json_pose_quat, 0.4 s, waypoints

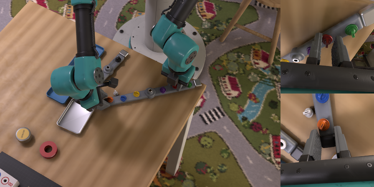R 787 -142 22, -18 46 -87, 93 37 0, 27. L 691 92 35, 0 0 -100, 39 92 0, 22. Camera 1473 47 1301, -50 -5 -87, -13 99 2
{"right": {"position": [0.787, -0.142, 0.022], "rotation": [0.213, -0.541, -0.801, -0.146], "gripper": 0.027}, "left": {"position": [0.691, 0.092, 0.035], "rotation": [0.001, -0.200, -0.980, -0.002], "gripper": 0.022}}

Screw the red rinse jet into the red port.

{"right": {"gripper": 0.000}, "left": {"position": [0.691, 0.092, 0.036], "rotation": [0.001, 0.195, -0.981, -0.001]}}
